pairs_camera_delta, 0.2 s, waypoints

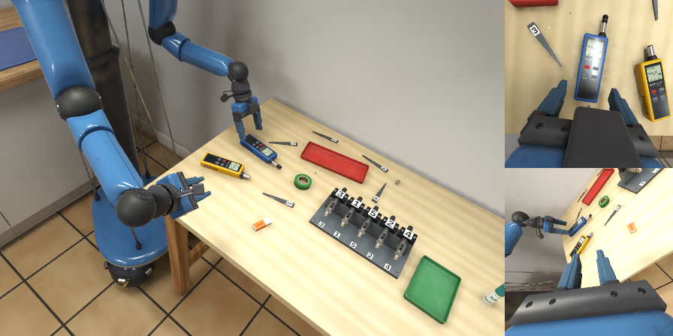R -131 51 840, 43 -12 90, 44 90 -9, 30. L -6 -138 1234, 20 86 47, -68 47 -57, 80. Base. Camera 855, 11 -69 -71

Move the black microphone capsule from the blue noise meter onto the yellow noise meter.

R: position x=+26 y=-34 z=+36 rotation rx=+13.2 ry=-3.4 rz=+11.7 | L: position x=+0 y=+0 z=+0 | base forward=+0 left=+0 turn_left=+0.0
